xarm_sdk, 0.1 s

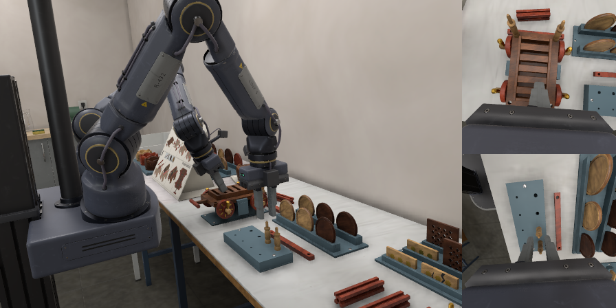R 394 -275 106, 0 0 -100, 100 -1 0, 22. L 400 3 103, 41 0 -91, -1 -100 0, 0. Base. Camera -44 -1048 440, 41 89 -20, 90 -43 -8
right.set_servo_cartesian([393.6, -274.7, 106.3, 179.9, 0.1, 89.5])
right.set_gripper_position(173)
left.set_servo_cartesian([400.4, 3.0, 103.0, -180.0, -24.3, -0.5])
left.set_gripper_position(0)
base.move(0.0, 0.0, 0.0)

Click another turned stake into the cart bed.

right.set_servo_cartesian([394.2, -274.0, 87.0, 179.9, 0.1, 89.5])
left.set_servo_cartesian([400.3, 2.7, 98.5, -180.1, -24.0, -0.5])
left.set_gripper_position(3)
base.move(-0.2, 0.0, 0.0)
